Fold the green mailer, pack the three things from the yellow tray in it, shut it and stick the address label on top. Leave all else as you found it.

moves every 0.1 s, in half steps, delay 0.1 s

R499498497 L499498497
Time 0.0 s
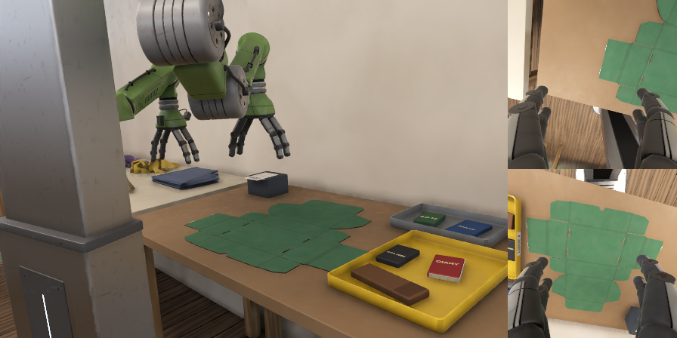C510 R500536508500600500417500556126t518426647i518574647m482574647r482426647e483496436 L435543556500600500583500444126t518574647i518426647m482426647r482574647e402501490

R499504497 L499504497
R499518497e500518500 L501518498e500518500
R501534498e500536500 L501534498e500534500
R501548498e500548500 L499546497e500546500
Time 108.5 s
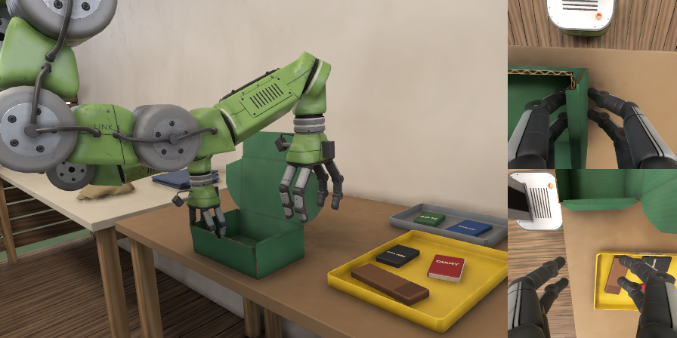C510 R524554439500600500574500567079t518453647i518547647m482548646r482453647e462510397 L462592505502600497433503574007t518500644i518476645m482476645r482499644e394530468

L498496499t500506500i500496500m500496500r500506500
L498490499t500518501i500489501m500489501r500520501
L498456499t500518502i500490502m500490502r500519502
L498420499t500513502i500495502m500495502r500514502
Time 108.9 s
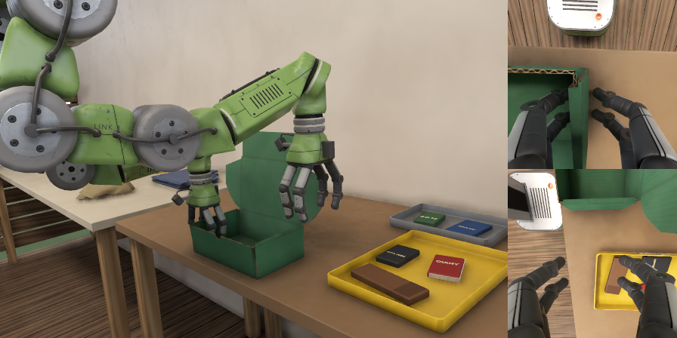C510 R524554439500600499574500567079t518453647i518547647m482548646r482453647e462510397 L462590505502600497433503574027t518512645i518469645m482469645r482511645e394530468

L498402499i500500501m500500501
L499406497i500503501m500503501
L500438500i500504500m500504500
Li500505500m500504500
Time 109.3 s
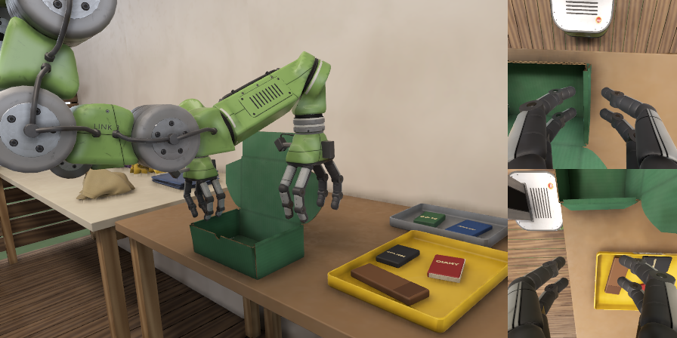C510 R524554439500600499574500567079t518453647i518547647m482548646r482453647e462510397 L462571505503600498433503574036t518520646i518468647m482468647r482520646e395524468

Li500505500m500505500
L498498499i500505500m500505500
Li500505500m500505500
R496500501500496500500t500502500i500497500m500496500r500503500 Lt500498500i500502500m500502500r500498500
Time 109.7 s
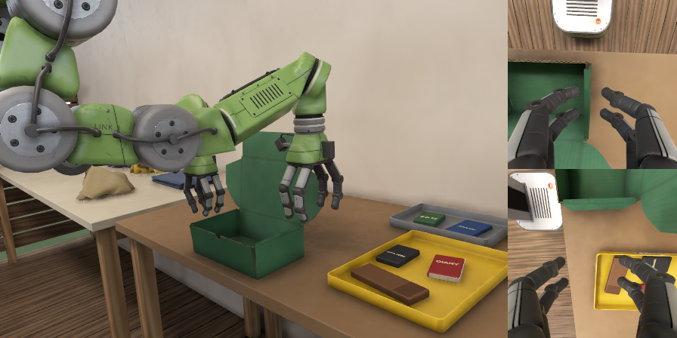C510 R524555439500600499574500567079t518453647i518547647m482548646r482453647e462510397 L462570505502600497433503574031t518520646i518474647m482473647r482520646e395522469

R489504509500478500500t500508500i500492500m500491500r500508500 Lt500496500i500505500m500505500r500496500
R481508519500458500500t500511500i500488500m500487500r500512500 Lt500496500i500505500m500505500
R477510526500450500500t500511500i500488500m500488500r500512500 Lt500496500i500505500m500505500r500496500
R476512528500448500500t500511500i500488500m500488500r500512500 Lt500496500i500505500m500505500r500496500
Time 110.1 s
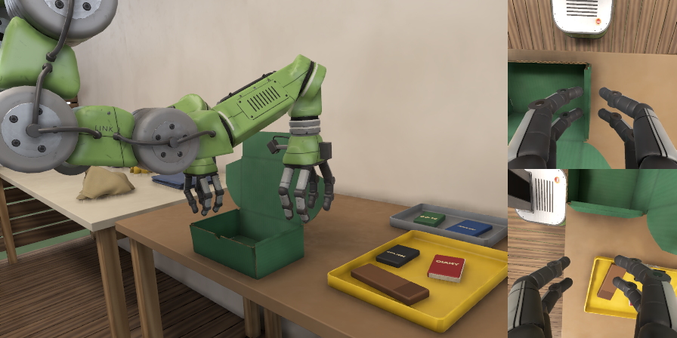C510 R522556442500600499559500580061t518462647i518538647m482538646r482462647e462511398 L462570505502600497433503574022t518516646i518479647m482478647r482517646e395522469

R476512528500446500500t500512500i500488500m500488500r500512500 Lt500496500i500505500m500505500r500496500
R477512526502446501500t500512500i500488500m500489500r500512500 L497500497501500498500t500496500i500505500m500505500r500496500
R476510524502448501500t500512500i500488500m500489500r500512500 L491500489506500494500t500496500i500505500m500505500r500496500
R475510526500448500500r500508500 L485502481512500489500t500496500i500505500m500505500r500496500
